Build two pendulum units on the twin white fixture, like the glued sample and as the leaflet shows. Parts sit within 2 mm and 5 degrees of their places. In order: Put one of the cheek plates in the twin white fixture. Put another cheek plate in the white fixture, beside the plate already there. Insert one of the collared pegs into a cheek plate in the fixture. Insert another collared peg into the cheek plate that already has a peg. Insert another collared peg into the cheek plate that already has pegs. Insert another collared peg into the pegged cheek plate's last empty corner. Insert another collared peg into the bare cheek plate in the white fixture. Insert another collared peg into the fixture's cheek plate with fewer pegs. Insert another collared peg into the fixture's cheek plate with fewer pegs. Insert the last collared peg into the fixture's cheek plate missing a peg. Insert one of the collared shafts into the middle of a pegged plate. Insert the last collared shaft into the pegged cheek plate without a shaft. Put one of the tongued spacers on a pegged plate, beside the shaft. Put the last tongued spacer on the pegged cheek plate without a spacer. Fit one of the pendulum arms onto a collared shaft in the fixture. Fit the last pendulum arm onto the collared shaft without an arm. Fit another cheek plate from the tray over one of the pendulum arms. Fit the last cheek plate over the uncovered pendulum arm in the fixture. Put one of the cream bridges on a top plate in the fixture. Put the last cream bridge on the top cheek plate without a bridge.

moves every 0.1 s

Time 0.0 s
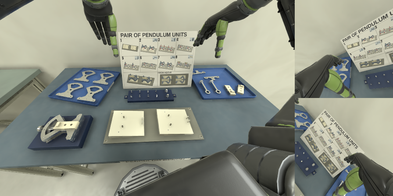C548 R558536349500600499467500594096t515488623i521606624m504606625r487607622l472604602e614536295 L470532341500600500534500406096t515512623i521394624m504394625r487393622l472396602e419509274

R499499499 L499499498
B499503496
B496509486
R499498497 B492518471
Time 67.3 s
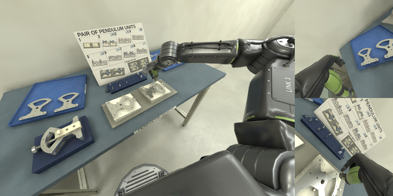C548 R511584366517597517442496581000t515539625i516557625m507544569r490541561l478540555e590529317 L355555281500600500557500418080t515501624i524405625m507406625r490460566l478461560e371546195

hold
hold
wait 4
R501500500
R502501500
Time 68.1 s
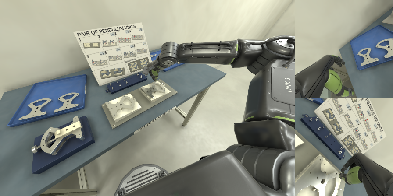C548 R511584366517597517442496581000t515539625i516557625m507544569r490541561l478540555e590530317 L355555281500600500557500418080t515501624i524405625m507406625r490460566l478461560e371546195

R502503500
R502503500
R501502500
R501502499
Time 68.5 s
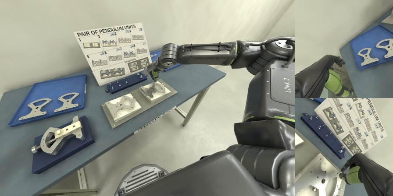C548 R511586366517597517442496581000t515539625i516557625m507544569r490541561l478540555e590530317 L355555281500600500557500418080t515501624i524405625m507406625r490460566l478461560e371546195

hold
hold
R501500500
hold
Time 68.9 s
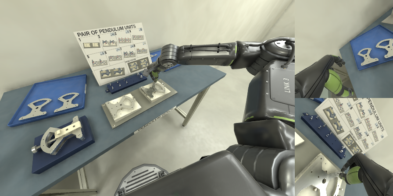C548 R511586366517597517442496581000t515539625i516557625m507544569r490541561l478540555e590531317 L355555281500600500557500418080t515501624i524405625m507406625r490460566l478461560e371546195

hold
R501500499
R501501499
hold
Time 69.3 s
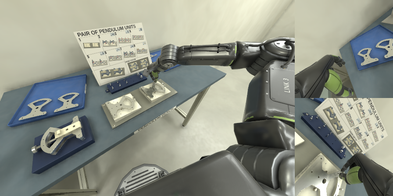C548 R511587366517597517442496581000t515539625i516557625m507544569r490541561l478540555e590531317 L355555281500600500557500418080t515501624i524405625m507406625r490460566l478461560e371546195

R501499500
hold
hold
hold
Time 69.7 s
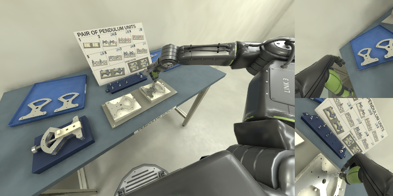C548 R511587366517597517442496581000t515539625i516557625m507544569r490541561l478540555e590531317 L355555281500600500557500418080t515501624i524405625m507406625r490460566l478461560e371546195

hold
hold
R501496500
R501492500
R501493500
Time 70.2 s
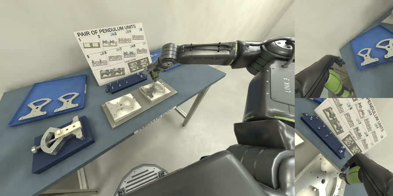C548 R511585366517597517442496581000t515539625i516557625m507544569r490541561l478540555e590530317 L355555281500600500557500418080t515501624i524405625m507406625r490460566l478461560e371546195

hold
hold
Rt500506498m500500499l501500499
hold
hold
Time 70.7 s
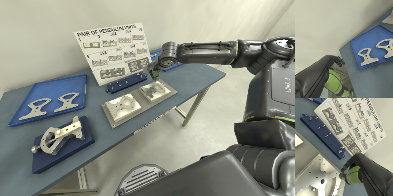C548 R511585366517597517442496581000t515539625i516557625m507544568r490541561l479540555e590530317 L355555281500600500557500418080t515501624i524405625m507406625r490460566l478461560e371546195

hold
R501501499
R502502500
R502503500
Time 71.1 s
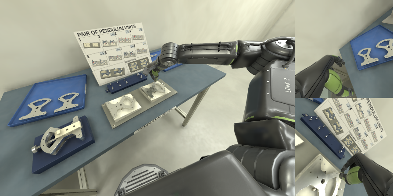C548 R511585366517597517442496581000t515539625i516557625m507544568r490541561l479540555e590530317 L355555281500600500557500418080t515501624i524405625m507406625r490460566l478461560e371546195

R501502500
R501502499
R501501499
hold
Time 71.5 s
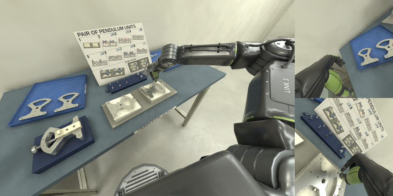C548 R511586366517597517442496581000t515539625i516557625m507544568r490541561l479540555e590531317 L355555281500600500557500418080t515501624i524405625m507406625r490460566l478461560e371546195

R501500500
hold
R501500499
R501500499
R501501499
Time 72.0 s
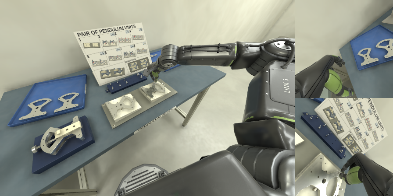C548 R511587366517597517442496581000t515539625i516557625m507544568r490541561l479540555e590531317 L355555281500600500557500418080t515501624i524405625m507406625r490460566l478461560e371546195

R501499500
hold
hold
hold
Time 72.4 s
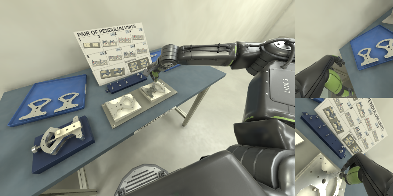C548 R511587366517597517442496581000t514539625i516557625m507544568r490541561l479540555e590531317 L355555281500600500557500418080t515501624i524405625m507406625r490460566l478461560e371546195

hold
hold
R501498499
R501497499
R501497500
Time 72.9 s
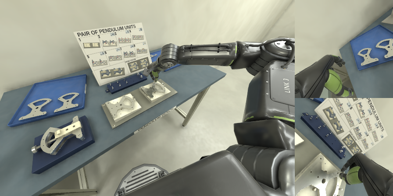C548 R511586366517597517442496581000t514539625i516557625m507544568r490541561l479540555e590531317 L355555281500600500557500418080t515501624i524405625m507406625r490460566l478461560e371546195

hold
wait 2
R500499499
R499499498
hold
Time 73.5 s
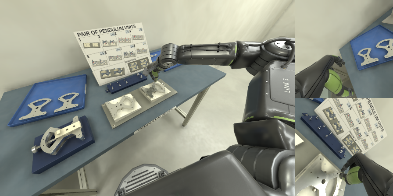C548 R511586366517597517442496581000t514539625i516557625m507544568r490541561l479540555e590531317 L355555281500600500557500418080t515501624i524405625m507406625r490460566l478461560e371546195

R500501499
hold
R501501499
hold
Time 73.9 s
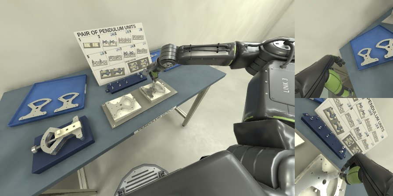C548 R510586366517597517442496581000t514539625i516557625m507544568r490541561l479540555e590531317 L355555281500600500557500418080t515501624i524405625m507406625r490460566l478461560e371546195

hold
R501500500
hold
R501501499
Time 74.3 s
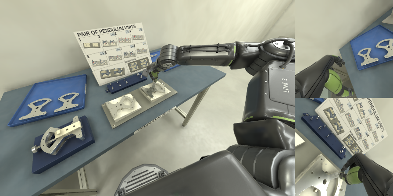C548 R510587366517597517442496581000t514539625i516557625m507544568r490541561l479540555e590531317 L355555281500600500557500418080t515501624i524405625m507406625r490460566l478461560e371546195

R502502499
R501499500
hold
hold
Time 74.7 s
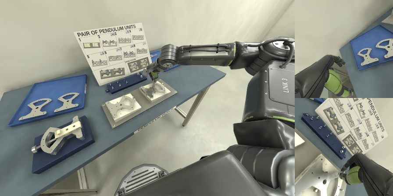C548 R510587366517597517442496581000t514540625i516557625m507544568r490541561l479540555e590531317 L355555281500600500557500418080t515501624i524405625m507406625r490460566l478461560e371546195

hold
hold
hold
R501498499t502505498i500495499
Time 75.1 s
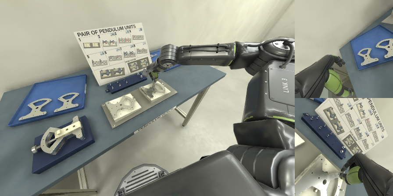C548 R510587366517597517442496581000t514540625i516557625m507544568r490541561l479540555e590531317 L355555281500600500557500418080t515501624i524405625m507406625r490460566l478461560e371546195

R501497499
hold
hold
hold
